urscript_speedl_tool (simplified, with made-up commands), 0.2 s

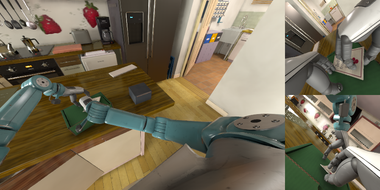R -304 420 345, -32 89 34, -61 -46 64, 15, tips 15 31 125, 21 61 125, 4 62 125. L -360 425 400, 1 100 3, -50 3 -86, 39, tips 15 -20 124, 21 -75 125, 4 -75 126. Base. Head -32 43. Camera 520, 0 68 74, 100 0 0

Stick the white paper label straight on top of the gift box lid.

right: speedl(in_tool([0.004, -0.005, 0.008, 0.65, 0.02, 0.00]), a=5)
right: rq_move(210)
right: set_thumb([-0.001, -0.006, 0.000])
right: set_index([0.000, 0.005, 0.000])
right: set_middle([0.000, 0.008, 0.000])
left: speedl(in_tool([0.000, 0.000, 0.000, 0.00, 0.00, 0.00]), a=5)
left: rq_move(157)
left: set_thumb([0.000, 0.000, 0.000])
left: set_index([0.000, 0.000, 0.000])
left: set_middle([0.000, 0.000, 0.000])
set_base([0.000, 0.000, 0.00])
set_head([0.00, 0.00])
